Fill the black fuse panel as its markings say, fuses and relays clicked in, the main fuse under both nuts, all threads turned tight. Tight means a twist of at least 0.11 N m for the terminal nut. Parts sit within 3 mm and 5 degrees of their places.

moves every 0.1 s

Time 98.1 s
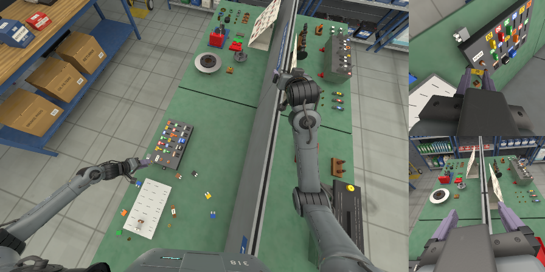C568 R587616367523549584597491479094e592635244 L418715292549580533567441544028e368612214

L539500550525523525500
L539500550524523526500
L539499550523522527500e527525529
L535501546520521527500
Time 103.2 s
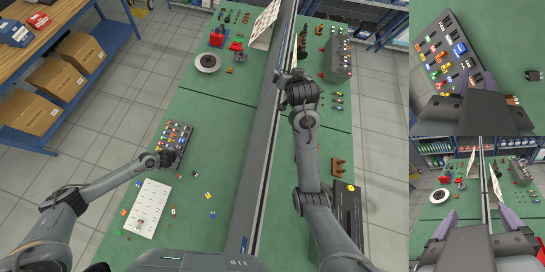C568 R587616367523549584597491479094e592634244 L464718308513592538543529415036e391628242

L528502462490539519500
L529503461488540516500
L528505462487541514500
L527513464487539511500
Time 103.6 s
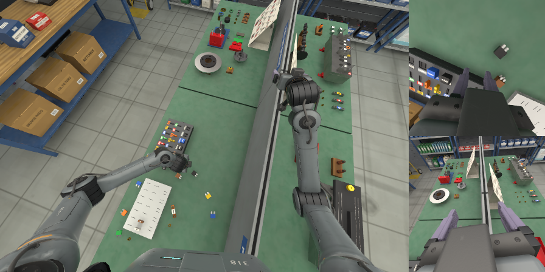C568 R588616367523549584597491479094e592635244 L476720291505598517479517404036e402631252

L525522466488535508500
L519526474490526505500
L511524485494517503500
L505517493497508501500
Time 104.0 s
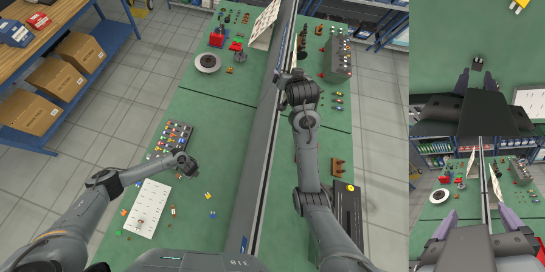C568 R588616367523549584597490479094e592635244 L484729280501600502443502418036e416634256

L502510497
L500504499499500500500
hold
hold
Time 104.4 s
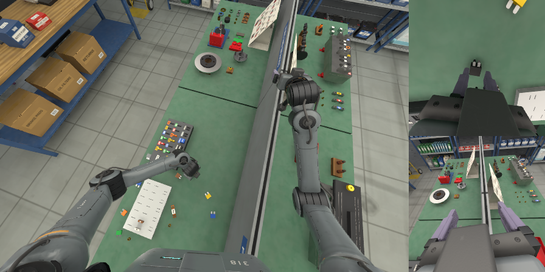C568 R588616367523549584597491479094e592635244 L484733279500600500439500421036e418634257

L500500501
hold
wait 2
L501502501
L501504502
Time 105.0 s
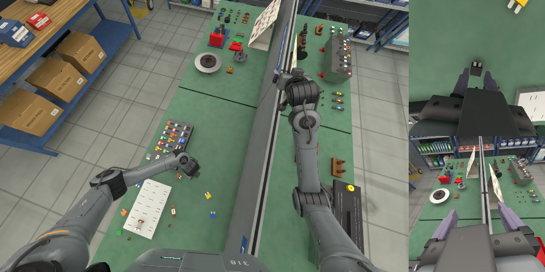C568 R587616367523549584597491479094e592635244 L485733280500600500439500420036e418634257

L501509501500501500500
L500515501
L500516500
L500513500
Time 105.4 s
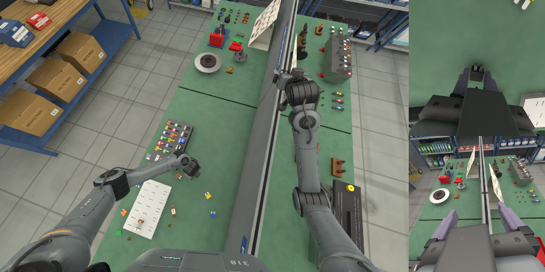C568 R588616367523549584597491479094e592635244 L485739280500600500439500421036e420635257

L500508500
L500505500
hold
hold
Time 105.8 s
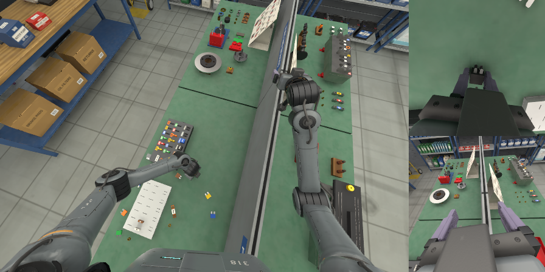C568 R588616367523549584597491479094e592635244 L485741280500600500439500421036e421635256

hold
L500500500500500500464
hold
hold
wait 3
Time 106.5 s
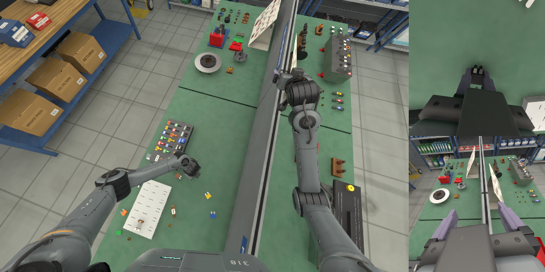C568 R587616367523549584597491479094e592635244 L485741280500600500439500421027e421635256

hold
hold
L500496500
L500491500
L500484500
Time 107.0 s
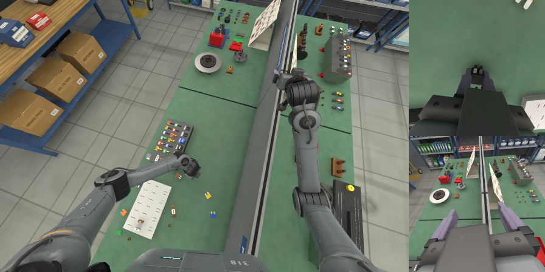C568 R588616367523549584597491479094e592635244 L485739280500600500439500421027e420635256

L500476500
L500478501500495500500
L499489502500488500500
L499498502500478500500
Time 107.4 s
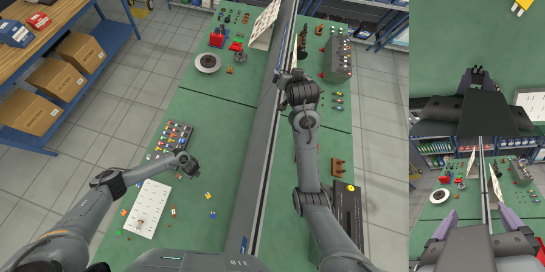C568 R587616367523549584597491479094e592635244 L485731280500600500443500418027e418635256

L500501504500467500500
L500501505500460500500
L499502505500457500500e503509486
L499502505500456500500
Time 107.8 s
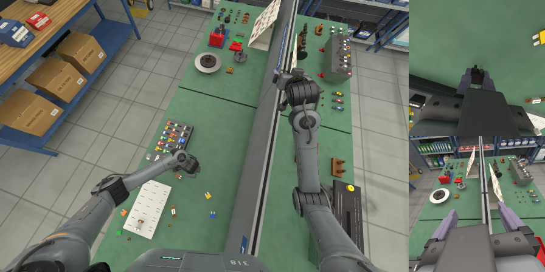C568 R588616367523549584597491479094e592635244 L484732282500600500500500400027e419638250

L499502506500455500500
L499502506500455500500
L499502505500455500500
L499501505501455500500
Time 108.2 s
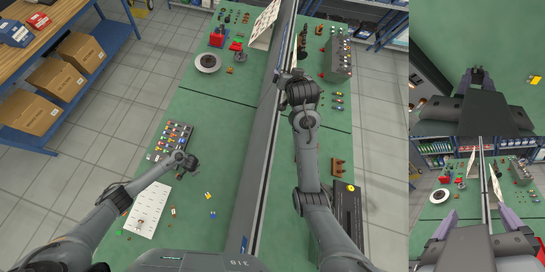C568 R587616367523549584597491479094e592635244 L484732285500600500564500423027e422643242

L499502506501455500500
L499502506500456500500
L499502506500456500500
L499501505500456500500
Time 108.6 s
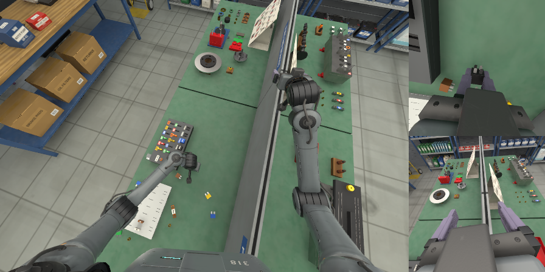C568 R588616367523549584597491479094e592635244 L484733287500600500598500481027e426647233

L499501505501456500500e509505484
L499503505501461500500
L500506504500470500500
L499511502500481500500
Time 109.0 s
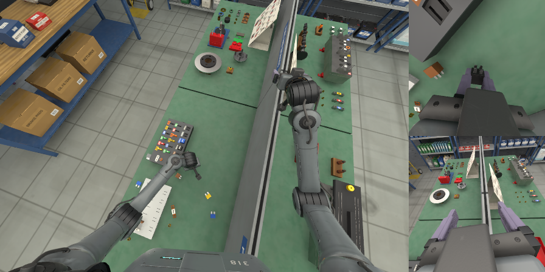C568 R587616367523549584597491479094e592635244 L483735289500600500593500538027e430649227

L500515501501491500500
L499514501
L500509501500500500500
L501504501
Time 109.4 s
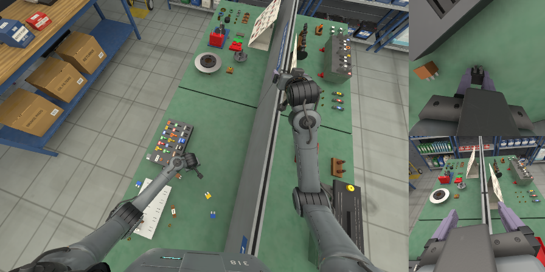C568 R587616367523549584597491479094e592635244 L483740290500600501589500546027e431648228

L501502500
hold
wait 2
L500500499500500500510
L500500499500500500509
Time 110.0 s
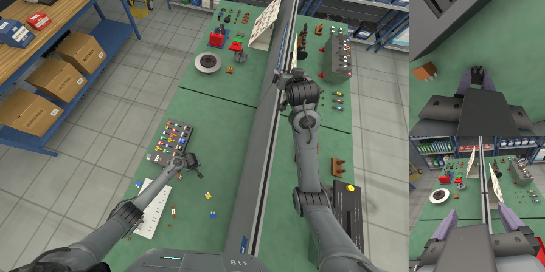C568 R588616367523549584597491479094e592635244 L483741290500600500589500545027e431648229

L500500500
hold
hold
hold
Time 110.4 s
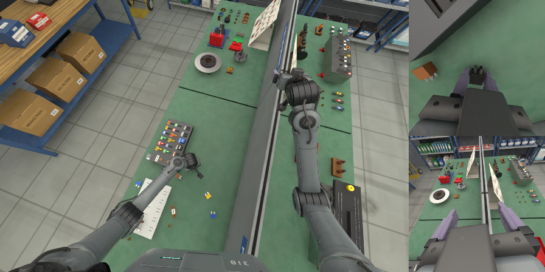C568 R588616367523549584597491479094e592635244 L483741290500600500589500545036e431648229

L500497500
L500492500
L500485500
L500477500
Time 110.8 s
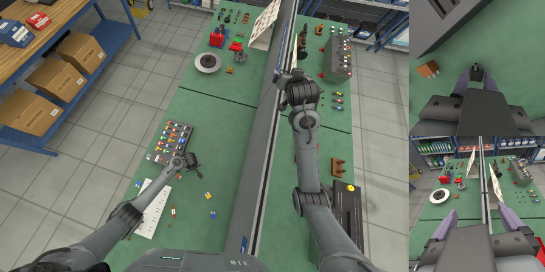C568 R588616367523549584597491479094e592635244 L483737290500600500589500545036e431649227

L500478500501503500500
L500487500502509501500
L500495501504519504500
L500498501506529506500e478493521
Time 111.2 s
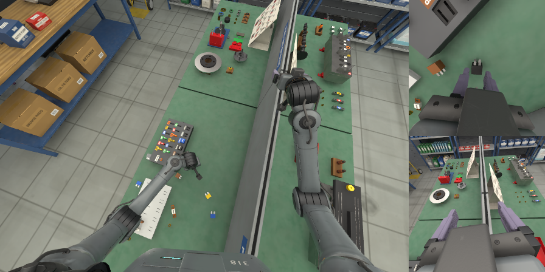C568 R587616367523549584597491479094e592635244 L483731290498600504595501531036e428649226

L500499500507536507500
L499499500507540509500
L500499499507541511500
L500499500506541513500
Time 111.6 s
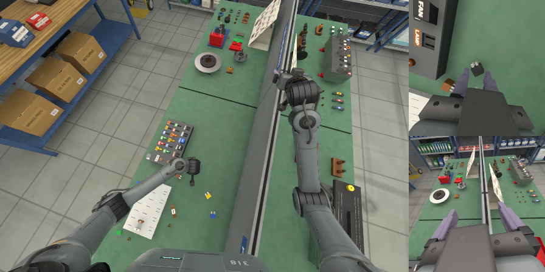C568 R588616367523549584597491479094e592635244 L483730290491598519596514474036e418643239

L500499500505540515500
L501498500504540516500
L500498499503539518500e507484534
L500498499503538520500
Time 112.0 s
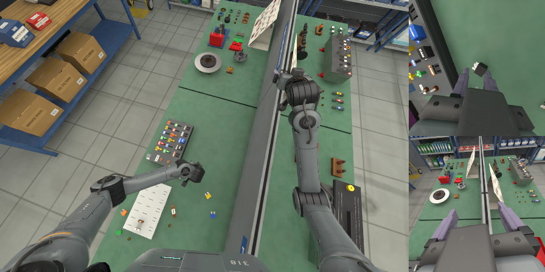C568 R587616367523549584597491479094e592635244 L483729290483593534557537427036e418636253

L501498500502538521500
L501499498501537523500
L500498499501536524500
L501497499500535525500
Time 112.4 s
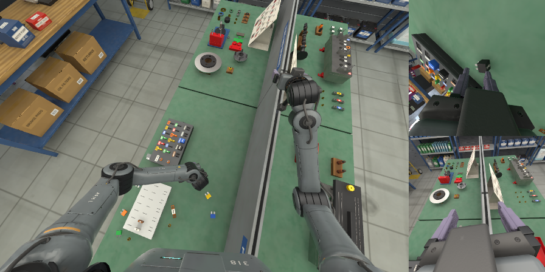C568 R588616367523549584597491479094e592635245 L483729289476584548494548413036e426631264

L500497499499533527500
L500498499498532528500
L501498499498531529500
L501497499498529530500
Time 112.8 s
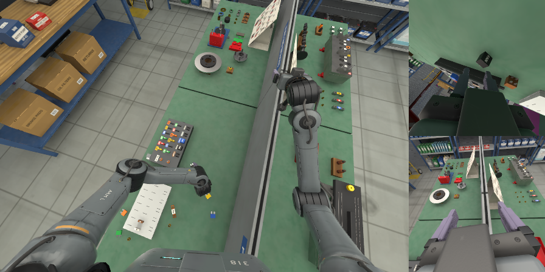C568 R587616367523549584597491479094e592635245 L483727289469574560436531430036e438631265

L501499498497525528500e529504493
L500501499497519522500
L500505500499512515500
L500511499500506507500
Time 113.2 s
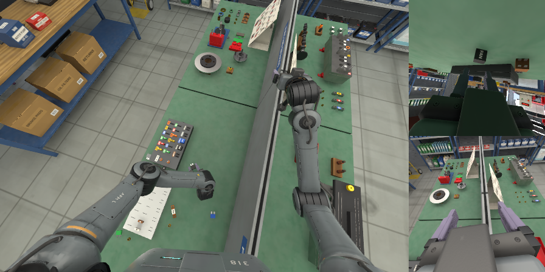C568 R588616367523549584597491479094e592635244 L483728289466565567412504452036e449632263

L501511499500502502500
L500507501
hold
hold
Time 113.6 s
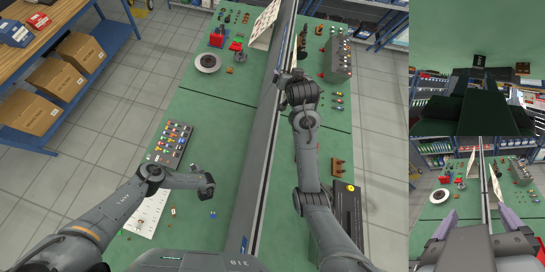C568 R588616367523549584597491479094e592635244 L484731289465564569411500455036e452632262

hold
hold
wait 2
L500503500
L500506500
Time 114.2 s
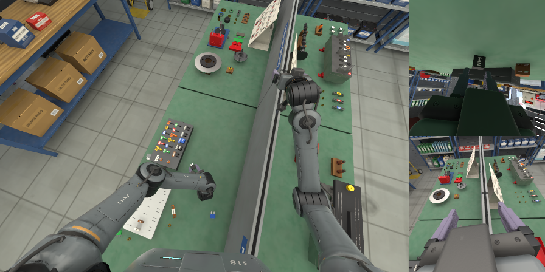C568 R587616367523549584597491479094e592635244 L484732289465564569411500455036e452632262

L500512499499500500500
L500516499
L500516499
L500513500
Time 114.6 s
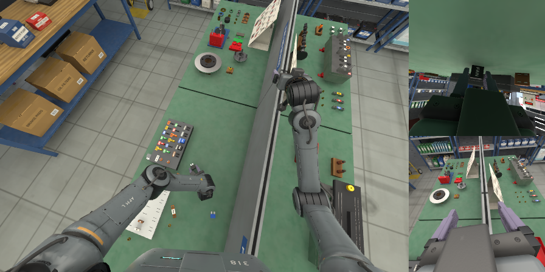C568 R587616367523549584597491479094e592635244 L483739289465564568411500454036e456633260

L500509500
L500504500
hold
hold
L500501500500500500464
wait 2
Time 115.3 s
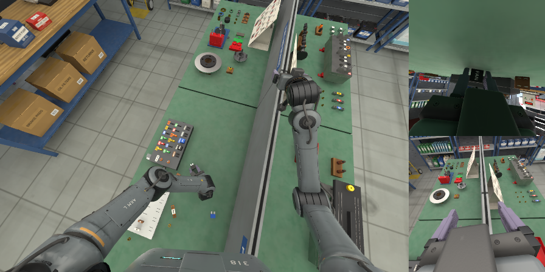C568 R588616367523549584597491479094e592635244 L483740289465564568411500454036e458633259

hold
hold
hold
hold
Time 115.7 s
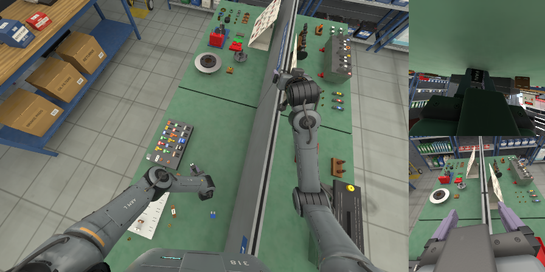C568 R587616367523549584597491479094e592635244 L484740289465564568411500454027e458633259

L500497500
L499491500
L499476501
L499462502500498498500
